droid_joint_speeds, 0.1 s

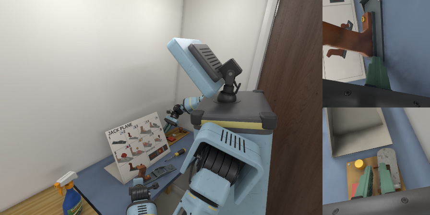R joints 84 75 -108 72 -29 56 -108, 434 -479 83, 27 66 -71, 94 -32 5, 14. L joints 26 40 -55 113 -143 33 -92, 381 59 20, 45 -69 -57, -31 48 -82, 0. Torso joints 508. Base. Camera 20 701 760, 34 -87 -36, -92 -38 6

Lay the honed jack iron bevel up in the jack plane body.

[-0.08, -0.28, 0.06, -0.22, 0.12, -0.14, 0.29, 0.87, -0.01, 0.00, 0.00, 0.01, -0.01, 0.01, 0.01, 1.00, 0.000, 0.000, 0.000, 0.00]
